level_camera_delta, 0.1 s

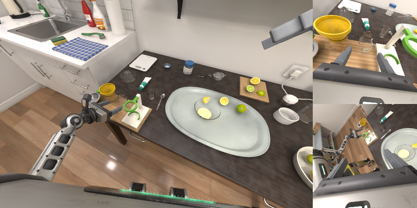R 231 95 236, -71 68 20, 60 42 68, 110. L -231 486 367, 45 47 76, 86 0 -51, 76. Base. Head 6 52. Camera 566, 0 79 61, 100 0 0

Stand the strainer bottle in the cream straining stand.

R500500500 L513520522500499499500 B500500500
